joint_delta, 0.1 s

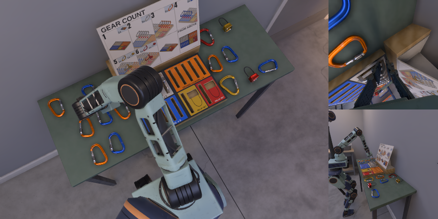R joints 7 44 38 114 -81 74 3, 512 -9 61, 28 -67 -69, 92 -2 39, 19. Torso joints 354. Base. Camera 30 56 1143, 28 -15 -95, -47 -88 0

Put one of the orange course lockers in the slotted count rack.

R496497504498508505497500 B500500500
